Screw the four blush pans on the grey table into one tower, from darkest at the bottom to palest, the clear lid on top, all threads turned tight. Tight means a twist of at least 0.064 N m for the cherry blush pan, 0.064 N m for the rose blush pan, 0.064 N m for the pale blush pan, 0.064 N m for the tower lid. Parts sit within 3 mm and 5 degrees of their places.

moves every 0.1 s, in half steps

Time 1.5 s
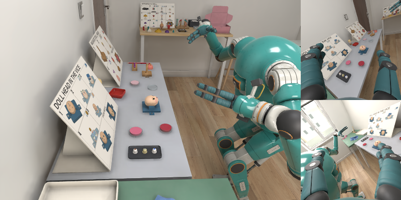C530 R578581566473507404414544527126t500425646i512574647m488574647e637633642 L555587407438507578573542554126t500575645i512426647m488426647e633641383

hold
R500494500e492504497 L500494500
R502482500e479504488 L502482500e492488503
R502466500500500502500e472494485 L502466500e486476505
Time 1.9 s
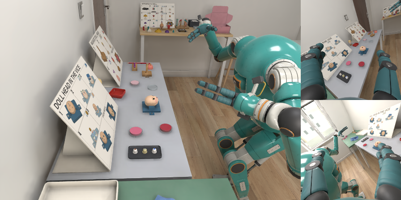C530 R578578566473507404414544527126t500425646i512574647m488574647e634633641 L555584407438507579573542554126t500575645i512426647m488426647e632640383

R502454500e468480485 L500452500500500502500e486464503
R502444500e465470489 L500444500e488456499
R500450500e475468490 L502450500e492458501
R500458500e485468489 L500458500e494460503
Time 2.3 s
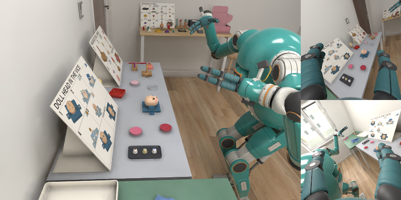C530 R578567566473507404414543527126t500425646i512574647m488574647e628627639 L555573407438506579573543554126t500575645i512426647m488426647e630631383

R500458500e487468489 L500460500e496460504
R500456500e487466489 L500456500e498458502
R500460500e491468487 L500460500e500460504
R500464500e494472484 L498466500e503462506
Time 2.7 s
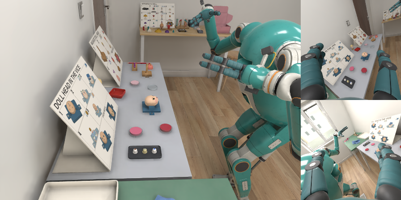C530 R578557566473507404414543527126t500425646i512574647m488574647e625620636 L555563407438506579573543554126t500575645i512426647m488426647e629622384

R498476500e500480480 L498478500e505468510
R496494500500500498500e498494482 L498496500500500498500
Re497504492 L498504500
hold
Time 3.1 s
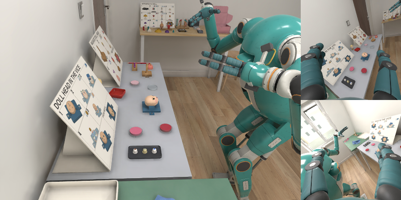C530 R577556566474507404414544527126t500425646i512574647m488574647e624618633 L555563407439507579573542554126t500575645i512426647m488426647e630618385

hold
hold
hold
B505503504
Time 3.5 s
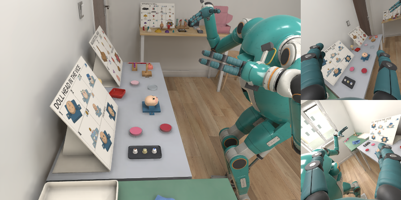C530 R578556566474507404414544527126t500425646i512574647m488574647e624618633 L555562407438507578573542554126t500575645i512426647m488426647e630618385

B514509511
B524516520
B533522527
B541528534
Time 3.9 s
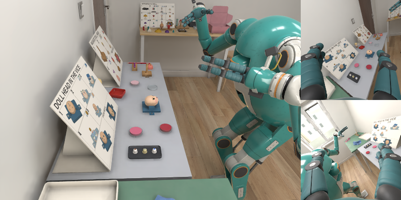C530 R563556552480507402413544521126t500425646i512574647m488574647e608618625 L550562393433507574569542558126t500575645i512426647m488426647e627618377

B547532539
B551535543
B553536544
B552536543
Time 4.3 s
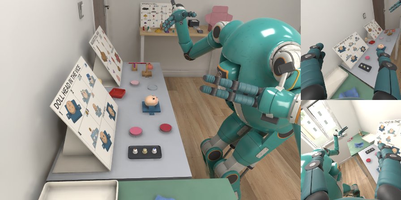C530 R535556523493507400411544509126t500425646i512574647m488574647e572618602 L544562363424507565561542567126t500575645i512426647m488426647e623618359

B549534540
B544530537
B538526533
B531521526
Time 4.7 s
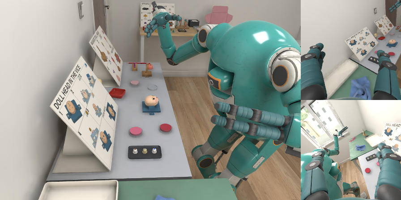C530 R516556496504507400410544499126t500425646i512574647m488574647e542618577 L542562338418507556553542573126t500575645i512426647m488426647e621618342

B522514518
B511507509
hold
hold
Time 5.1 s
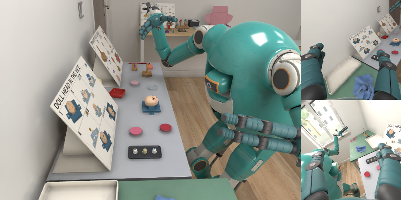C530 R512556490506507400410544497126t500425646i512574647m488574647e534618569 L542562333416507554552542575126t500575645i512426647m488426647e621618337

hold
hold
hold
hold
hold
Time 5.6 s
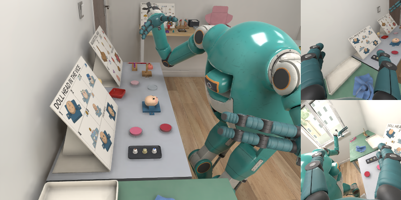C530 R512556490506507400410544497126t500425646i512574647m488574647e534618569 L543562333416507554552542575126t500575645i512426647m488426647e621618337

R492510503499500492500t500508500i500492500m500492500
R483526508498502482500t500512500i500488500m500488500
R467546513499504464500t500511500i500489500m500489500
R452566519499504448500t500509499i500490499m500490499
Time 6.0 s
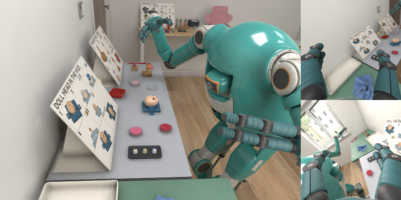C530 R510559491506505400415553498113t500434646i512564647m488564647e539621569 L543562333416507554552542575126t500575645i512426647m488426647e621618337

R442578522502504438500t500507500i500489500m500489500
R438582522506504433500t500506500i500489500m500489500
R436582522510506433500t500506500i500488500m500488500
R434580522513508430500t500507500i500489500m500489500
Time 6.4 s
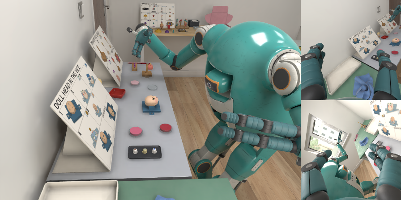C530 R495578497505505400455589502090t500443646i512551647m488551647e547623572 L543562333416507554552542575126t500575645i512426647m488426647e621618337

R432580521517510428500t500507500i500490500m500490500
R429578519521512426500t500508500i500495500m500495500
R428578519529514423500t500508500i500497500m500497500
R429574517532518420500t500502500i500499500m500499500
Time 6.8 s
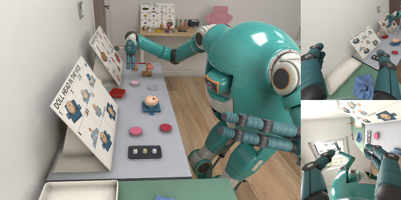C530 R480596501504518402511598518073t500452646i512542647m488542647e543614578 L543562333416507554552542575126t500575645i512426647m488426647e621618337

R431570517538526420500t500505500i500492499m500492499
R431566515546532419500t500501500i500499500m500499500
R437558512551538425500t500504500
R447546509550542435500
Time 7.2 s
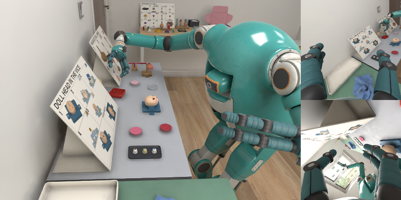C530 R465611504504547412569563536067t500455646i512539647m488539647e532596581 L543562333416507554552542575126t500575645i512426647m488426647e621618337

R455536508551546443500t500503500
R462530506549546449500
R468524503548548457500
R472518501549550463500
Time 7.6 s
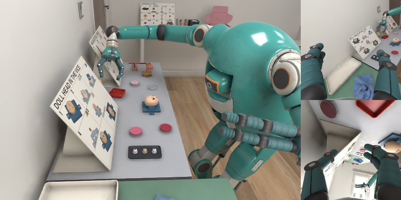C530 R456619505502575434596517523065t500458646i512540647m488540647e521580578 L543562333416507554552542575126t500575645i512426647m488426647e621618337

R480512498549550469500
R484510498548548475500
R487508495546548481500
R491504493547548485500
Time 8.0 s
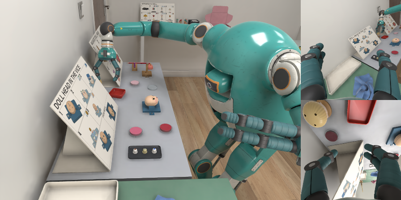C530 R452622505501594466599495488065t500458646i512540647m488540647e511575571 L542562333416507554552542575126t500575645i512426647m488426647e621618337

R495502492545546490500
R495500492542542494500
R497500494530530499500
R500500498518518500500
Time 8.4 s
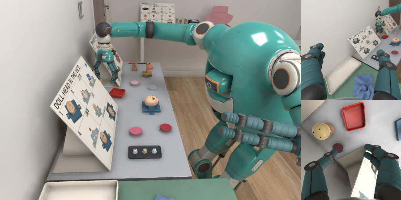C530 R451622504500600496591499458065t500458646i512540647m488541647e503574561 L542562333416507554552542575126t500575645i512426647m488426647e621618337

R502500500510508499500
hold
hold
hold
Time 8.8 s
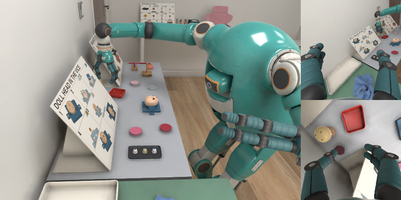C530 R451622505500600501589500455065t500458646i512540647m488541647e502574559 L543562333416507554552542575126t500575645i512426647m488426647e621618337

R484506498498492500500
R466512497500486500500
R456518498500488500500
R456522500500492500500
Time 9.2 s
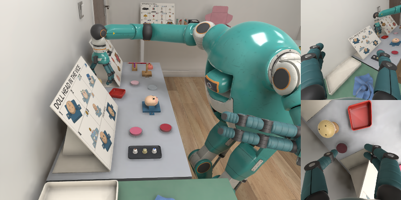C530 R445625504500600500592499461065t500458646i512540647m488541647e500576555 L543562333416507554552542575126t500575645i512426647m488426647e621618337

R460532504500502502500
R462542506500516502500
R473550511500532502500
R479550510500544502500
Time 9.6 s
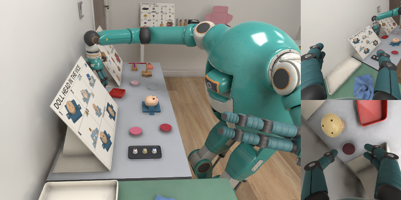C530 R438633505500600500587500451065t500458646i512540647m488541647e498580551 L543562333416507554552542575126t500575645i512426647m488426647e621618337

R484544500500542502500
R487536487500536500500
R490528481500530500500
R492520481500522502500
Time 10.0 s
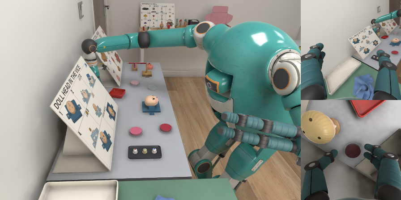C530 R434642503501600500570500428065t500458646i512540647m488541647e496584546 L543562333416507554552542575126t500575645i512426647m488426647e621618337

R495512488500512502500
hold
hold
R500498500
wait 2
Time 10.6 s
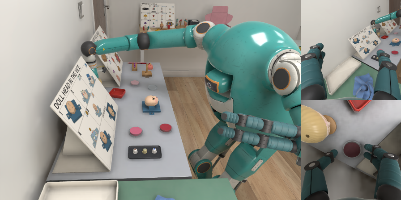C530 R434643502500600500566500425065t500458646i512540647m488541647e496585545 L543562333416507554552542575126t500575645i512426647m488426647e621618337

R495508494498500500500
R493518489498500498500
R495528490
R498530496
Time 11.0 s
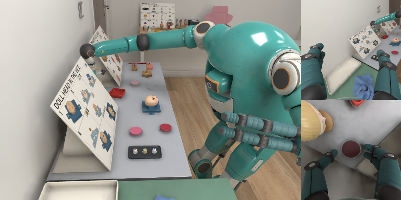C530 R433646500501600499566499425065t500458646i512540647m488541647e495587542 L543562333416507554552542575126t500575645i512426647m488426647e621618337

R500524500t500504500i500497500m500497500
R500514500t500503500
Rt500505500i500495500m500495500
Rt500505500i500495500m500495500
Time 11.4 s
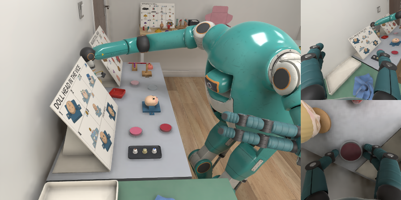C530 R433650500501600499566499425060t500461646i512539647m488538647e495588542 L543562333416507554552542575126t500575645i512426647m488426647e621618337

Rt500505500i500495500m500495500
Rt500505500i500495500m500495500
Rt500500499i500495500m500499500
Rt500501500i500499500
Rt500506499i500497500m500496500
Rt500511498i500494499m500493499
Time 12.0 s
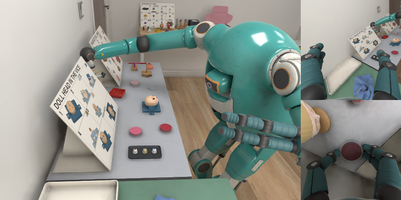C530 R433650500501600499566499425054t500465646i512536647m488536647e495588542 L543562333416507554552542575126t500575645i512426647m488426647e621618337

Rt500513497i500492499m500490498
hold
R500498502i500491499m500489498
R500490502
